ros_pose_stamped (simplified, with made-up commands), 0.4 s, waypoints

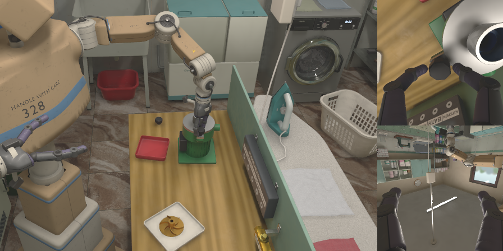R 363 -211 619, 23 97 -7, -97 24 4, 126, tips 0 -74 146, 0 74 147. L 433 437 200, 0 0 -100, -4 100 0, 42, tips 0 29 146, 0 -29 146. Base. Camera 926 -703 1226, -34 70 -63, 88 47 5
right_pose: {position: {x: 0.3634, y: -0.2114, z: 0.6192}, orientation: {x: -0.441, y: 0.584, z: 0.433, w: 0.527}}
right_gripper: {position: 0.1261}
right_thumb: {thumb_x: 0.0000, thumb_y: -0.0744, thumb_z: 0.1461}
right_index: {index_x: 0.0000, index_y: 0.0736, index_z: 0.1467}
left_pose: {position: {x: 0.4332, y: 0.4369, z: 0.2001}, orientation: {x: 0.019, y: -1.000, z: 0.000, w: 0.001}}
left_gripper: {position: 0.0416}
left_thumb: {thumb_x: 0.0000, thumb_y: 0.0294, thumb_z: 0.1462}
left_index: {index_x: 0.0000, index_y: -0.0288, index_z: 0.1461}
base: {forward: 0.0000, left: 0.0000, turn_left: 0.000}

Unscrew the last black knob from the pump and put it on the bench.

right_pose: {position: {x: 0.3637, y: -0.2106, z: 0.6194}, orientation: {x: -0.441, y: 0.584, z: 0.432, w: 0.527}}
left_pose: {position: {x: 0.4340, y: 0.4366, z: 0.2002}, orientation: {x: -0.425, y: -0.905, z: 0.000, w: 0.002}}
left_gripper: {position: 0.0413}
left_index: {index_x: 0.0000, index_y: -0.0289, index_z: 0.1461}
